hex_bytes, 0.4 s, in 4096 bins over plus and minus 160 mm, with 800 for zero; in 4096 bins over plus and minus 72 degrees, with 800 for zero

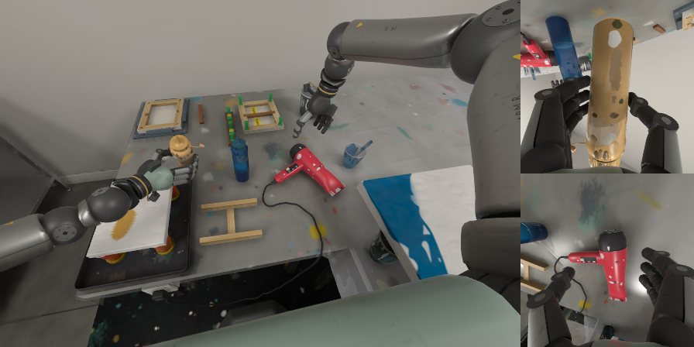R 178 472 588, -17 99 1, 83 13 54, 100, tips 0 -60 145, 23 58 147, 0 58 147, -23 58 147. L -229 450 427, 43 27 86, -82 -28 50, 50, tips 0 36 145, 23 -31 147, 0 -31 146, -23 -28 146. Base. Camera 647, 0 78 63, 100 0 0

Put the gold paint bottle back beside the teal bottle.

7FE80480080080080033C8008008008008008008008008008008008008D3658A9C78E8D0655BA5800800800800800800800800800800800800800800800
